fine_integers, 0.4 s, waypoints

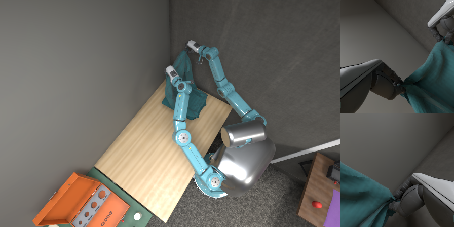R 780 -299 479, 62 -1 -79, 79 -2 62, 0, tips 15 29 123, 21 43 123, 4 44 124. L 728 -57 486, 63 -14 -76, -75 16 -64, 0, tips 17 -36 124, 22 -51 126, 4 -46 125. Base. Camera 206 435 1385, 30 -29 -91, -72 -69 -2
78008,-29890,47949,18544,18182,6267,13,1490,2865,12348,2056,4339,12304,441,4417,12422,72842,-5687,48649,-16342,20274,-7417,0,1658,-3556,12397,2180,-5055,12574,372,-4575,12503,0,0,0

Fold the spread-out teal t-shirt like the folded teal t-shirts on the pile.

80784,-29359,44967,18046,17811,6858,18,2019,6856,10450,1731,2073,10914,505,3345,11672,75533,-5154,45616,-15852,19986,-8014,0,2100,-7548,10204,1699,-1985,10855,584,-3276,11665,-10,-5,1
